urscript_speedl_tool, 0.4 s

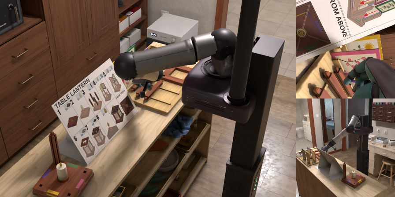R -19 1196 1693, 28 82 49, -87 1 49, 24, tips 15 20 124, 15 74 125, 7 43 74, -10 40 66, -21 39 60. Base. Camera 2148, 0 60 80, 100 0 0

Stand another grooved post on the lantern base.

speedl(in_tool([0.001, 0.001, 0.003, 0.00, 0.00, 0.00]), a=5)
rq_move(192)
set_thumb([0.000, 0.000, 0.000])
set_index([0.000, 0.000, 0.000])
set_middle([0.000, 0.000, 0.000])
set_ring([0.000, 0.000, 0.000])
set_little([0.000, 0.000, 0.000])
set_base([0.000, 0.000, 0.000])
